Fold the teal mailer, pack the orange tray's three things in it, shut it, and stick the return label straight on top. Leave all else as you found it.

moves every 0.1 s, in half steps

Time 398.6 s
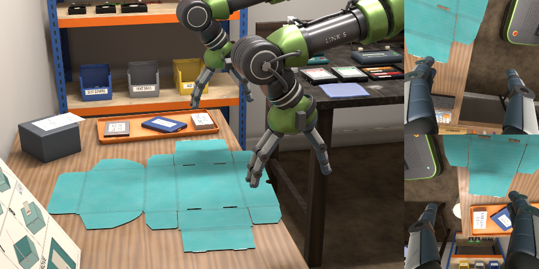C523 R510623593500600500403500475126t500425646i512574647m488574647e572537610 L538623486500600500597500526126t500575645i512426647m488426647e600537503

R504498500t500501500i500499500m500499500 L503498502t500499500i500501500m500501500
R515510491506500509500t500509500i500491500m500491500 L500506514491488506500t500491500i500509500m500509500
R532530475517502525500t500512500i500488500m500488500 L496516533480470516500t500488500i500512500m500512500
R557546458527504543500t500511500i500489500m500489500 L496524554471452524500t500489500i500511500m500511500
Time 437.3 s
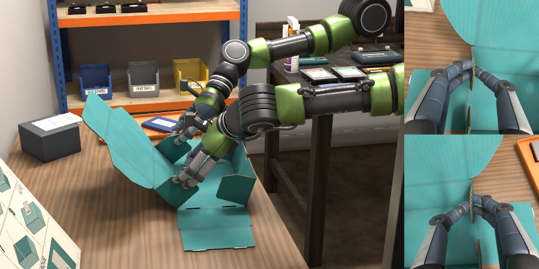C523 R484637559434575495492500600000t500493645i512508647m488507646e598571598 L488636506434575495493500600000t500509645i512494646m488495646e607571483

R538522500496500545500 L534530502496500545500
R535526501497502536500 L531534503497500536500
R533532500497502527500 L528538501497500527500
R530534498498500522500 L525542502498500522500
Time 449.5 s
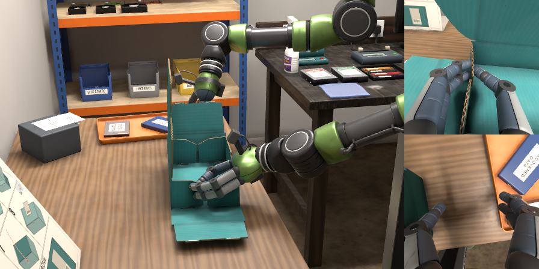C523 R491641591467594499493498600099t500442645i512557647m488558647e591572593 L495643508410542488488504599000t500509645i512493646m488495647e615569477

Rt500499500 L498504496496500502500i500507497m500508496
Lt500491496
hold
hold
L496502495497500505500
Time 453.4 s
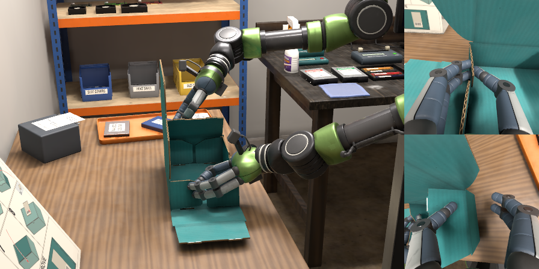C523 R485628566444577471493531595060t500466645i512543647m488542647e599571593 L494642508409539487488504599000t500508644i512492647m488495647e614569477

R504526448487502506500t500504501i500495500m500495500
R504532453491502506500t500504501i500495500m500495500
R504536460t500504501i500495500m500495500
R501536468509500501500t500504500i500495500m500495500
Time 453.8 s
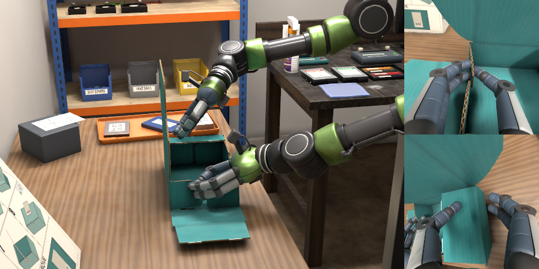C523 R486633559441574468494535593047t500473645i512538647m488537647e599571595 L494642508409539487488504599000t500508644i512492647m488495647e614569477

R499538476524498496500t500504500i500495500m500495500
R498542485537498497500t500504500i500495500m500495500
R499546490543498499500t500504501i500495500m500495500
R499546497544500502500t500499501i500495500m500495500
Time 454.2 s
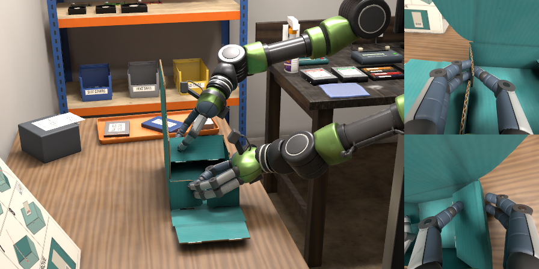C523 R486639557442580481493518598038t500477645i512532647m488532647e598571597 L495642508409539487488504599000t500508644i512492647m488495647e614569477

R499544502541500502500t500498500i500495500m500495500
R498538503536500503500i500495500m500495500 L494500498497502501500
R498532506531500503500i500495500m500495500 L492498497498502496500
R498526506527500503500i500495500m500495500 L492496497499502494500
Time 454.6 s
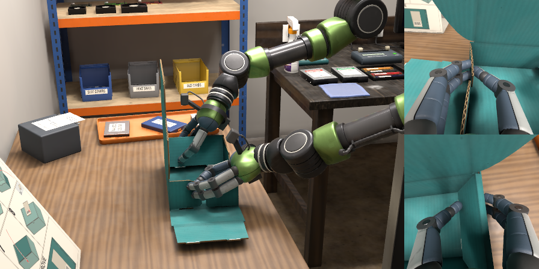C523 R485645557441581497493499600036t500474645i512527647m488527647e596572598 L494642508409540488488504599000t500508644i512493647m488495647e614569477

R500520507522500502500i500495500m500499500 L492496497499500494500
R500514507518500502500i500495500m500501500 L497496498499500494500
R500508507i500494500 L498496499
R501504510500500500500i500499500m500499500 L500498500499500497500
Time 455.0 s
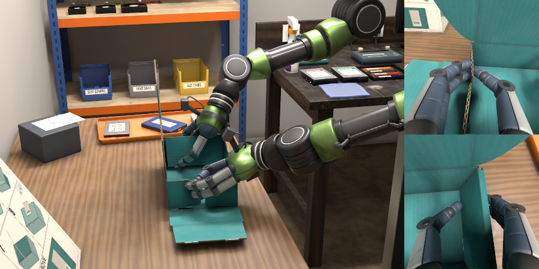C523 R485647559441580504493490599034t500474645i512523647m488527647e595572599 L493641508411543487489505599000t500508644i512493646m488495647e614569477

R500502512488500497500t500509498i500494498m500492498
R500500514476500497500t500517494i500488496m500485496
R499498516469500497500t500522491i500483494m500482494
R499498516466500498500t500517493
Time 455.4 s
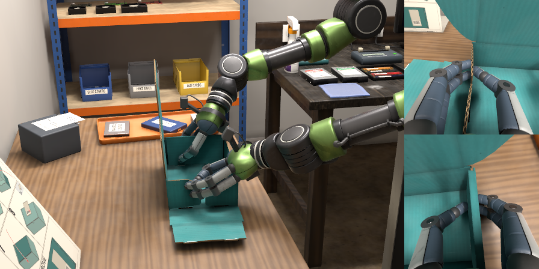C523 R485648561442581494493502600008t500489640i512514644m488515644e595572597 L493641508411544487488505599000t500508644i512493646m488494647e614569477

R499496513465500499500t500512496i500484495m500486496
R499496509471500501500t500507499m500488497
R498496506477500500500t500503501i500493499m500493499
R500496504484500499500t500505500
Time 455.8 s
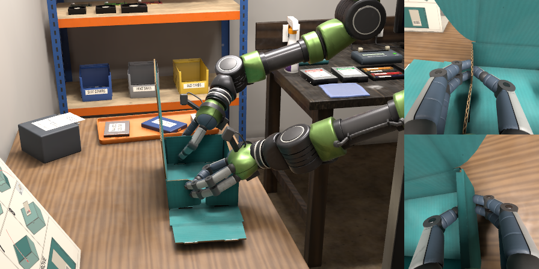C523 R485647562443580482493518598006t500488642i512510644m488512644e595572596 L493641508411544487488505599000t500508644i512493646m488494647e614569477

R501498503488500500500t500508497i500493497m500492497
Rt500511495i500492497m500490496
Rt500513494i500491496m500488495
hold
Rt500514494i500489496m500486495
hold
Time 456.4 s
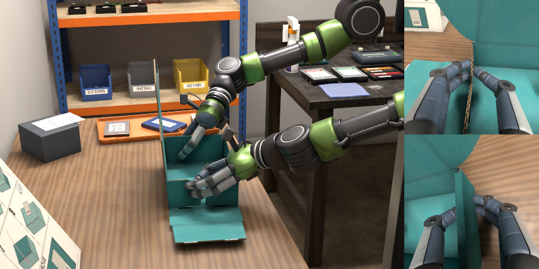C523 R485647562442579479493521597005t500488643i512509645m488512645e595572595 L493641508411544487488505599000t500508644i512493646m488494647e614569477

hold
hold
Rt500515493m500485493
R502498501
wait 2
R503498499505502508500t500512496i500492497m500488496
R504500498509504515500t500509497i500494498m500490497
R505502496512504522500t500507498i500496498m500492497
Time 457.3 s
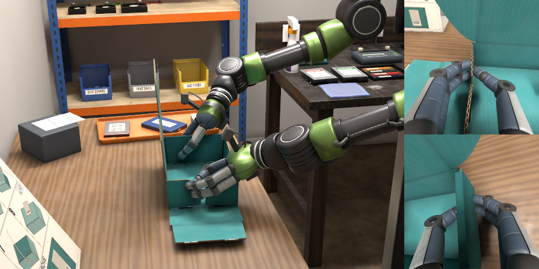C523 R485647562440578481493519598005t500488643i512509645m488512645e596572595 L493641508411544487488505599000t500508644i512493646m488494647e614569477

R505502496513504527500t500506498i500496498
R503504495515504533500t500505499m500492497
R504504493518504539500t500504499i500496499m500493498
R505506496518502542500i500497499m500494498
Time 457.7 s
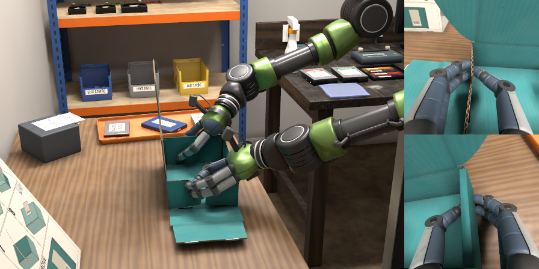C523 R485647562428568488493510599005t500488644i512510645m488511645e599571597 L493641508411544487488505599000t500508644i512493646m488494647e614569477

R507508497517502541500t500503499
R508512498513502536500
R510518499508502533500t500506498i500495498m500495499
Rm500496499
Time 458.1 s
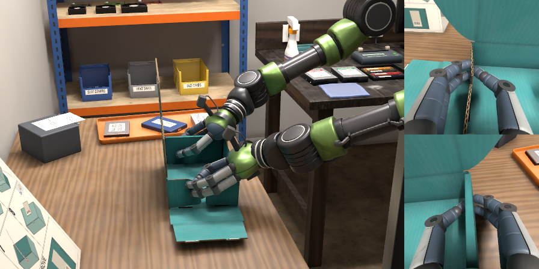C523 R484645562417555493491500600006t500488644i512510646m488511645e601570599 L493641508411543487488505599000t500508644i512493646m488494647e614569477

hold
L498502499
hold
hold
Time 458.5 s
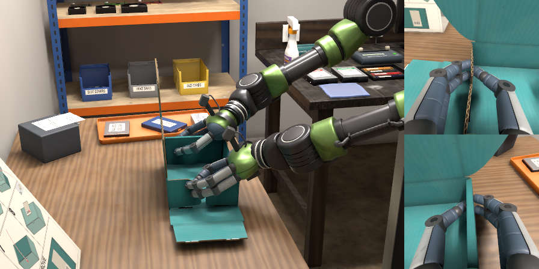C523 R483644561414550492491499600006t500488644i512511646m488511645e601570599 L493641508411543487488505599000t500508644i512493646m488494647e614569477

hold
R504534498498500492500t500511495i500490496m500492497 L498498499t500490495i500508497m500509496
R495532497501498484500t500518490i500485493m500486494 L497494501t500501500i500501500m500501500
R492530497501498484500t500519490i500484493 Lt500501500i500499500m500499500
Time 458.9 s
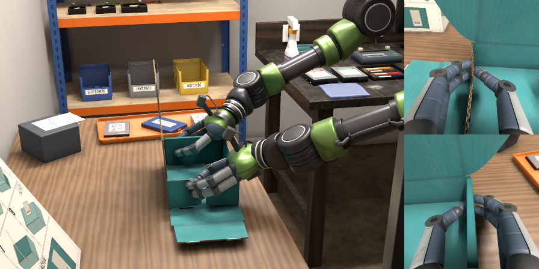C523 R483645561418556492489498599004t500489643i512510646m488510645e600571598 L493641508411543487488505599000t500510645i512492647m488494647e614569477

L497494501t500502500i500497500m500497500
Rt500517492 L497498501t500502500i500496500m500496500
L496498502501500498500t500508500i500491500m500489500
L496488502504502490500t500517501i500484500m500482500
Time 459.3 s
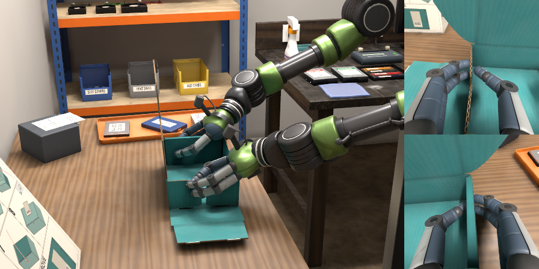C523 R483645561419558492490500599003t500490643i512510645m488510645e599571598 L494640508411544488489505599011t500515645i512486647m488487647e615569477

L496474502506502480500t500524501i500477500m500481500
L498464499508500472500t500527501i500474500m500478500
L500458493509500463500t500529500i500473500m500473500
L501456487511498457500t500527500i500473500m500470500
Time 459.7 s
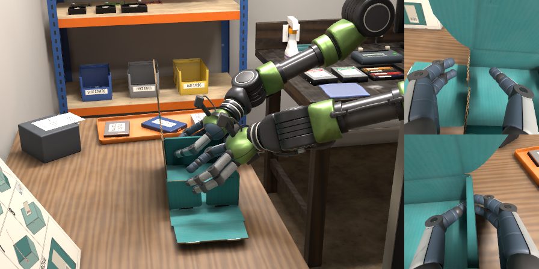C523 R483645561419558492490500599003t500490643i512510645m488510645e600571598 L494634508418556491491502600070t500546646i512457647m488460648e617568478

L502458475509498451500t500517499i500481499m500477499
L502464466508498450500i500489499
L504472453508498450500
L504482441508500450500
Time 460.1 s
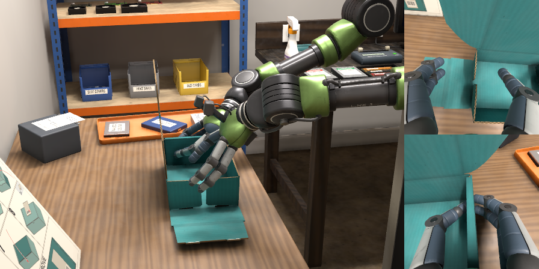C523 R483645561419558492490500599003t500490643i512510645m488510645e599571598 L495629503435576494490500600099t500559645i512443647m488442647e617569482

L504488429509500451500
L505494421508500450500
L508500408508500450500
L513508397505502454500
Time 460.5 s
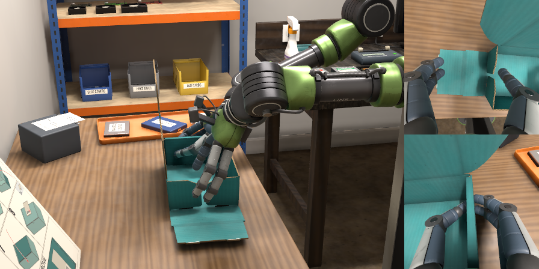C523 R483645561419558492490500599003t500490643i512510645m488510645e599571598 L497628490457590498490498599099t500559645i512443647m488442646e609571487

L518518386503500462500
L521528376499500468500
L523534373497498475500
L522536375495500478500
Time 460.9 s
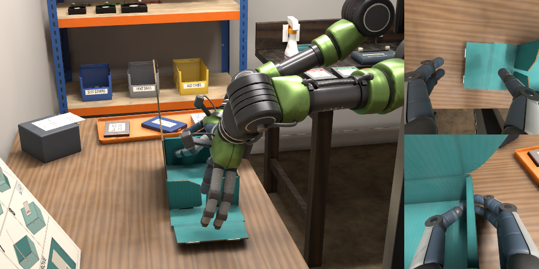C523 R483645561419558492490500599003t500490643i512510645m488510645e600571598 L501632471472596498490499599099t500559645i512442647m488442646e598572487

L521536383496500481500
R497520501496500500500 L518532396495500482500
R497520505482500498500 L515528412495498485500
R495520508471500498500 L512524432495498490500
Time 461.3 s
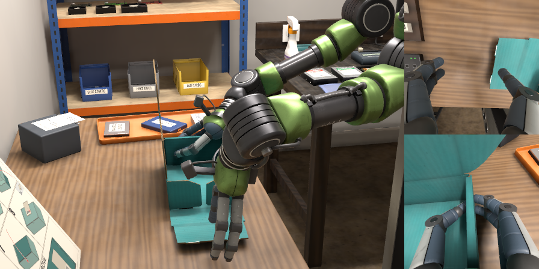C523 R483645561419558490490504599003t500490643i512510645m488511645e599571598 L504637455481598496489502599099t500559645i512442647m488442646e590573485

R495520511460500496500 L506522457
R494520513455498496500 L503522481498500496500
R496520514453498496500 L499518494
R495520511457498497500 L497516501
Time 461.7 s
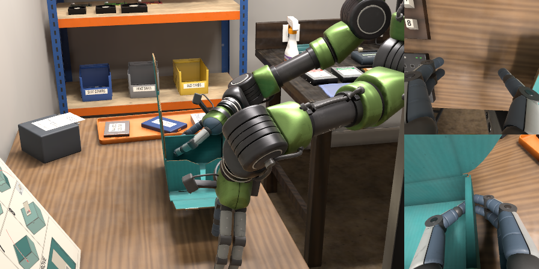C523 R483645563421556477490526596004t500490643i512510645m488511645e597571595 L505640451483598495489503599099t500559645i512442647m488442646e588573483

R496518507469500500500
hold
hold
hold
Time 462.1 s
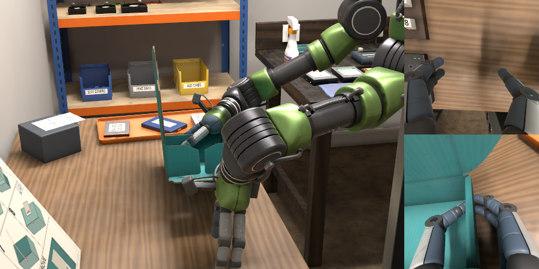C523 R483646564421554472491535593004t500490643i512510645m488511645e595572594 L505641451483598495489504599099t500559645i512442647m488442646e588573483

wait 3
L496502500
L493502500
hold
hold
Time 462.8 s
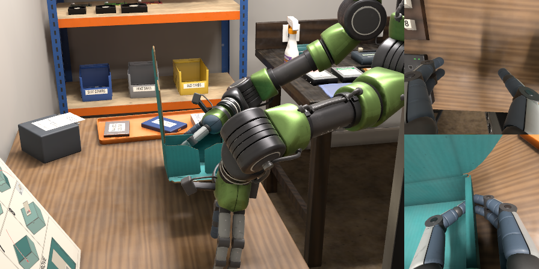C523 R483646564421554472491535593004t500490643i512510645m488511645e595572594 L505641451483598495489504599099t500559645i512442647m488442646e587573483

hold
hold
L497502517
L494504532
L493504545
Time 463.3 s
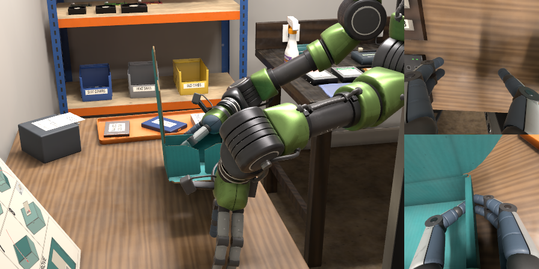C523 R483646564421554472491535593004t500490643i512510645m488511645e595572594 L504641453483598495489504599099t500559645i512442647m488442646e588573483

L493502548
R498518492510498504500 L495502542
R499516490521498504500 L495502535
R499516487530500505500 L495500530
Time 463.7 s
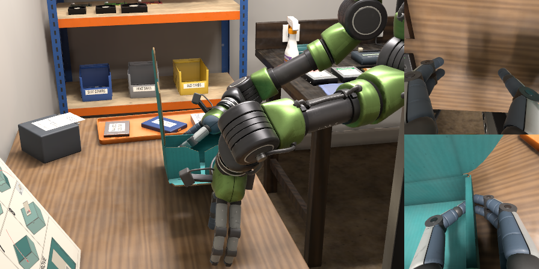C523 R483646564421555474490531595004t500490643i512510645m488511645e596572594 L504642460483598494489504599099t500559645i512442647m488442646e590573485

R500518486535500505500 L495500527
R500518486536500506500 L492498531
R500518486536500506500 L492498535
R499520487532500506500 L486500541500500504500
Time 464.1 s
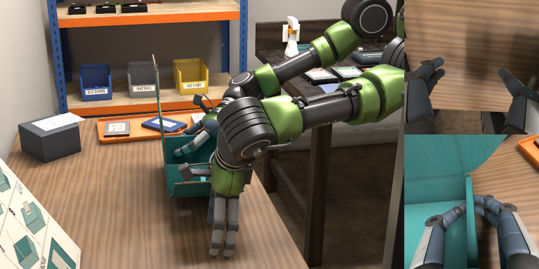C523 R483645562420557484490512599003t500490643i512510645m488511645e599571596 L503641464483598495489504599099t500559645i512442647m488442646e592573485

R499520490526500504500 L478504546500500512500
R499520494517500503500 L474506550498500518500
L467504552498502522500
L466498554502502527500
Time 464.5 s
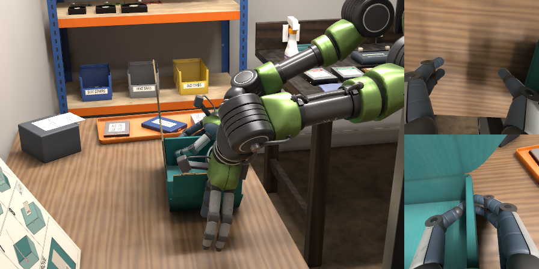C523 R483645561419558491489501599003t500490643i512510645m488511645e599571598 L500642472475597494489504599099t500559645i512442647m488442646e595573486

R497518501502500501500 L468494555505500529500
L468490551510500532500
L471488550512498534500t500501501
L472490548515498533500
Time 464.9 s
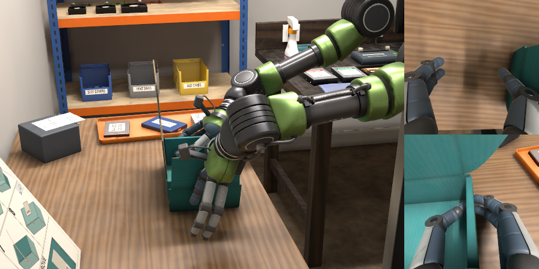C523 R483645561419558491489500599003t500490643i512510645m488511645e599571598 L495640480460592498489498599099t500559645i512442647m488442646e600572487

L474494545514498530500
L483498532
hold
L493500507t500500499
